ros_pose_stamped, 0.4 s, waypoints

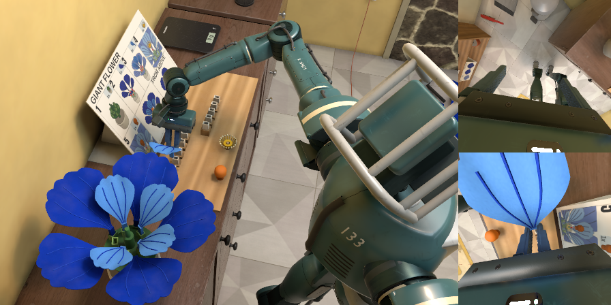R 373 -481 118, 12 22 -97, 90 -44 1, 11. L 407 235 298, 0 0 -100, 0 -100 0, 110. Base. Camera 467 447 1242, -17 -61 -78, -98 21 5
right_pose: {position: {x: 0.3729, y: -0.4811, z: 0.1176}, orientation: {x: -0.840, y: -0.527, z: -0.109, w: 0.064}}
right_gripper: {position: 0.0112}
left_pose: {position: {x: 0.4071, y: 0.2347, z: 0.2976}, orientation: {x: 1.000, y: 0.000, z: 0.001, w: 0.000}}
left_gripper: {position: 0.1100}
base: {forward: 0.0000, left: 0.0000, turn_left: 0.000}

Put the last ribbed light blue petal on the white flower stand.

right_pose: {position: {x: 0.3980, y: -0.4313, z: 0.2733}, orientation: {x: -0.922, y: -0.365, z: -0.120, w: 0.048}}
right_gripper: {position: 0.0087}
left_pose: {position: {x: 0.4071, y: 0.2348, z: 0.2976}, orientation: {x: 1.000, y: 0.000, z: 0.001, w: 0.000}}
base: {forward: -0.0001, left: 0.0001, turn_left: 0.000}
